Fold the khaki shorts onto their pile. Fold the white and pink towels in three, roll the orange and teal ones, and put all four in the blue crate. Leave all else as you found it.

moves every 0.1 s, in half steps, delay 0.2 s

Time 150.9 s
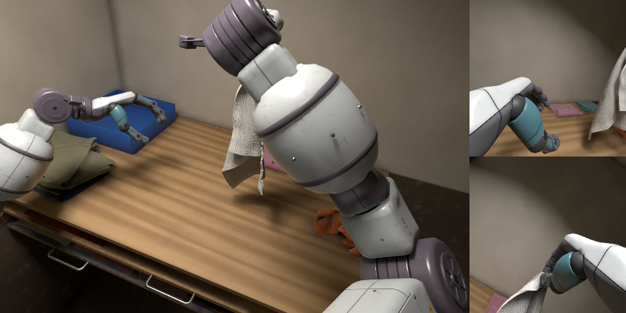C536 R521545408524577560528436571000t526550652i527570655m508563655e576594310 L449608431575567497466534412069t521487653i530397655m506397654e343655342

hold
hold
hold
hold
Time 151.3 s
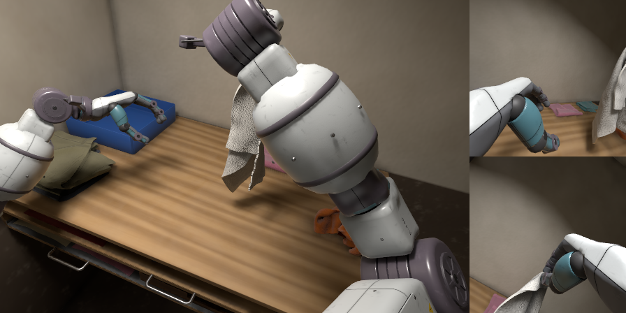C536 R521545408524577560528436571000t526550652i527570655m508563655e576594310 L449608431575567497466534412069t521487653i530397655m506397654e343655342

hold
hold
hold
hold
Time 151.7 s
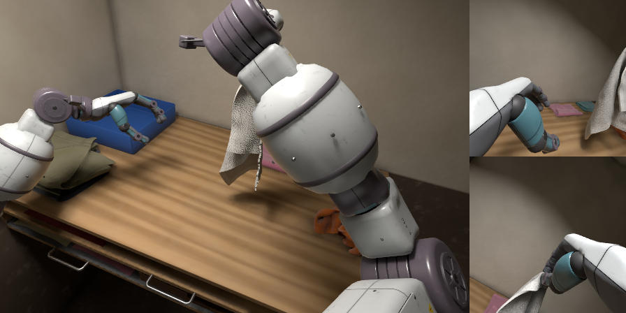C536 R521545408524577560528436571000t526550652i527570655m508563655e576594310 L449608431575567497466534412069t521487653i530397655m506397654e343655342

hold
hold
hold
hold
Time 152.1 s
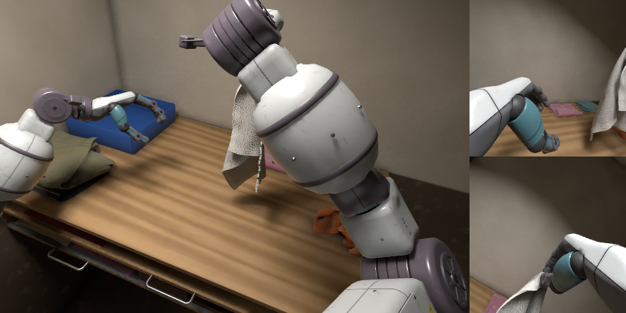C536 R521545408524577560528436571000t526550652i527570655m508563655e576594310 L449608431575567497466534412069t521487653i530397655m506397654e343655342

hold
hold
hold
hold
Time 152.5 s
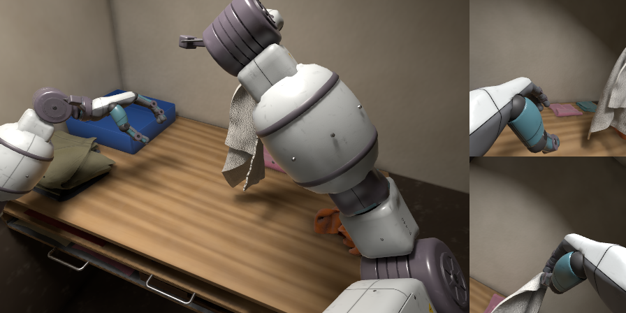C536 R521545408524577560528436571000t526550652i527570655m508563655e576594310 L449608431575567497466534412069t521487653i530397655m506397654e343655342

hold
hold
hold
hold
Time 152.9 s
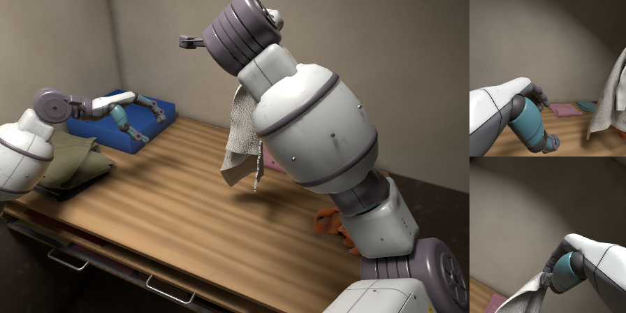C536 R521545408524577560528436571000t526550652i527570655m508563655e576594310 L449608431575567497466534412069t521487653i530397655m506397654e343655342

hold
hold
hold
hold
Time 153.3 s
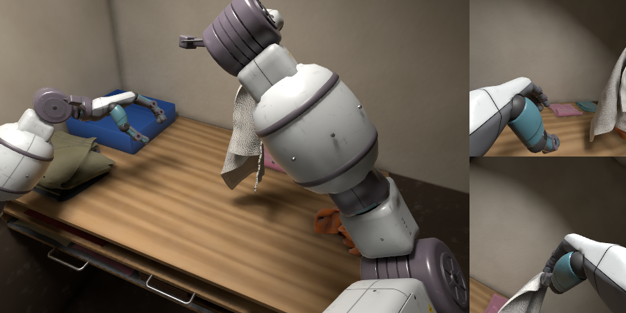C536 R521545408524577560528436571000t526550652i527570655m508563655e576594310 L449608431575567497466534412069t521487653i530397655m506397654e343655342

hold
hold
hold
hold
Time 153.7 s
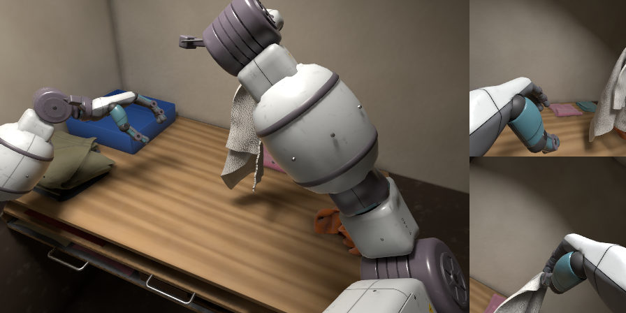C536 R521545408524577560528436571000t526550652i527570655m508563655e576594310 L449608431575567497466534412069t521487653i530397655m506397654e343655342

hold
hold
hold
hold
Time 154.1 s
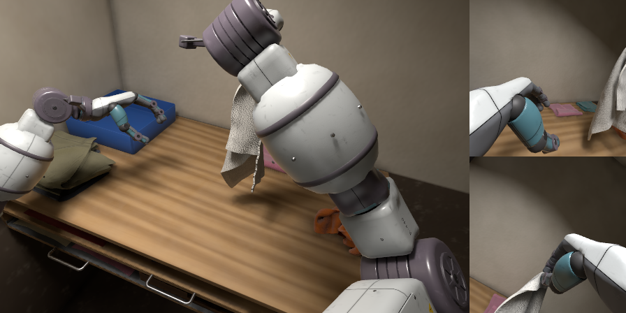C536 R521545408524577560528436571000t526550652i527570655m508563655e576594310 L449608431575567497466534412069t521487653i530397655m506397654e343655342

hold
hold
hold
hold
